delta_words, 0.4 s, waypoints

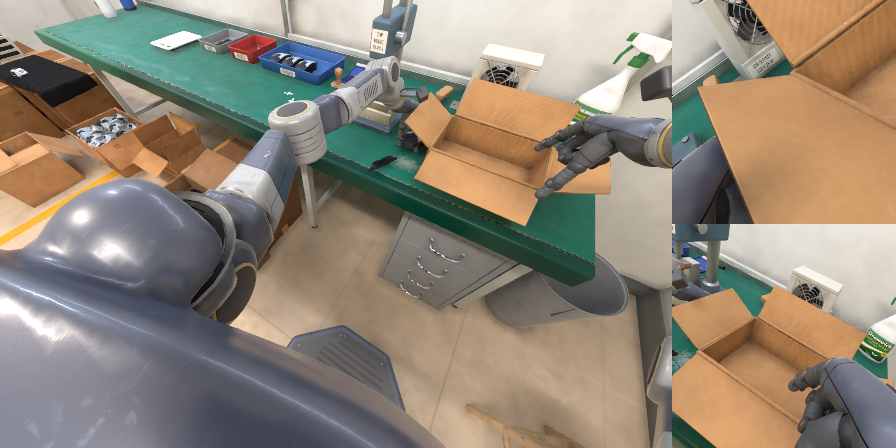R 368 276 305, -26 94 20, 38 -8 92, 72, tips 15 -12 123, 15 105 124, 7 43 75, -10 40 66, -22 39 60. L 238 453 648, 14 98 -14, -75 2 -66, 77, tips 15 -5 126, 22 -108 123, 4 -87 125, -12 -97 122, -28 -98 106. Camera 480, 0 83 55, 100 0 0

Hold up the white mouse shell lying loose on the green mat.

R right 2 down 1 away 1 tipaway 0 open 1t500500500i501500501m500500500r500500500l500500500 L right 1 down 10 near 1 tipnear 1 tipleft 1 close 18t501479499i497528503m500499500r500504500l501505502
